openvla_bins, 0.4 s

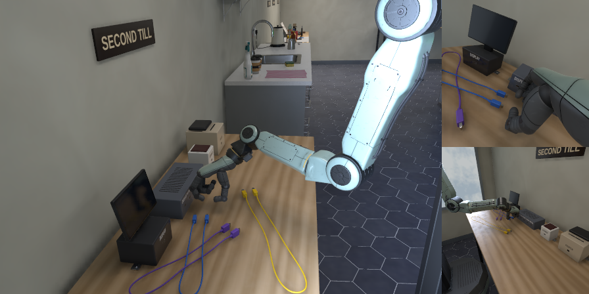R -42 183 1187, -10 99 10, -99 -11 5, 15, tips 22 31 129, 23 78 131, 8 53 89, -14 48 80. Base. Camera 668, -5 -92 -38

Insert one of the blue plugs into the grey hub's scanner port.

127 133 125 127 127 127 0 129 133 126 129 122 125 128 129 125 128 128 126 128 128 128
